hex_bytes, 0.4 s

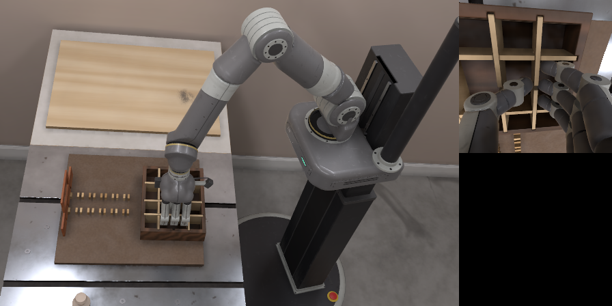R 58 1450 959, 1 99 -13, 6 -13 -99, 7, tips 0 -16 176, 30 15 178, 0 14 178, -30 15 178. Base. Camera 2384, 12 76 64, 99 -16 0

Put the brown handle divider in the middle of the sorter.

80080B7C1800800800EE48007EB80180081280180080E80180080E801800800800
